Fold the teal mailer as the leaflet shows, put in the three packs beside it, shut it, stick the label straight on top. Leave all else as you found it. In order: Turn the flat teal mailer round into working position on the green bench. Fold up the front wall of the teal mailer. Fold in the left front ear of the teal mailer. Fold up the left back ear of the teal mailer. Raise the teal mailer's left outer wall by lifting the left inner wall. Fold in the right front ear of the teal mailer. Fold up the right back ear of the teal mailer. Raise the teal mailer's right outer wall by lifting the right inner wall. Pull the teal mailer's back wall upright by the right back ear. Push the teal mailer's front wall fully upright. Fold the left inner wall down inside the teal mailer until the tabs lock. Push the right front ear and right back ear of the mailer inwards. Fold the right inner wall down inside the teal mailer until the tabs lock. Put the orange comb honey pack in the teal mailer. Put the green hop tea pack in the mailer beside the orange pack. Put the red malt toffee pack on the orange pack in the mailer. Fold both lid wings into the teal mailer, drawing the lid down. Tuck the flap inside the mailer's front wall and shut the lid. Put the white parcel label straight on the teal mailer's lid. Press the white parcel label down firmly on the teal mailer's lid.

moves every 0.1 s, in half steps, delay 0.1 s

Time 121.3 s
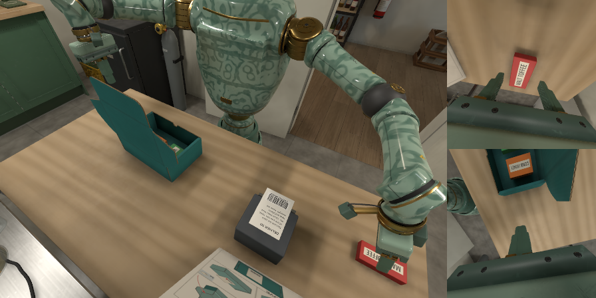C548 R411592405511599492442500419000e387556478 L596629287529594482552500585072e605578364

L513546495
L509536497
L506520498
hold
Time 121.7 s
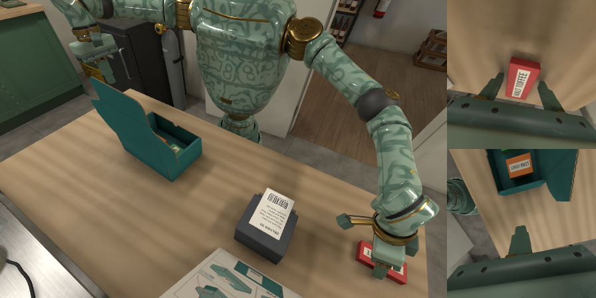C548 R411592405511599492442500419000e387556478 L599638285529594482552500585072e604581364

hold
hold
L500498500500500500496
hold
L501498502500500500496
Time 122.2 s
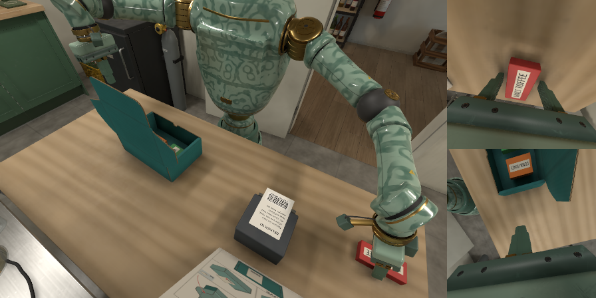C548 R411592405511599492442500419000e387556478 L599638285529594482552500585068e604582364

hold
L501500502500500500496
L500500500
L500498500500500500496
